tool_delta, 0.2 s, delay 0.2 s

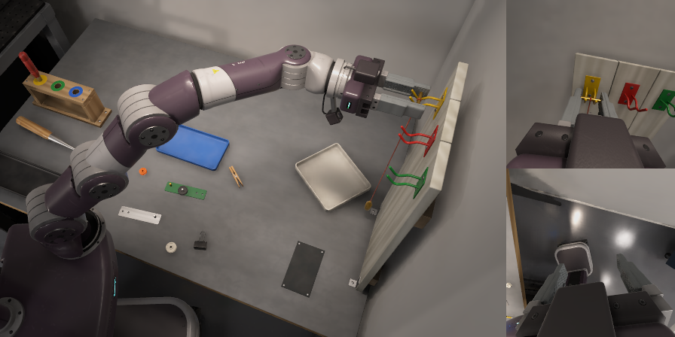R -71 860 -99, 0 100 0, 2 0 -100, 94. L 259 579 453, 93 0 -37, -37 1 -93, 34. Base. Camera 1081, -3 87 49, 100 4 0

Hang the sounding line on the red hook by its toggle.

R500500500500500500500 L503500499500500500490
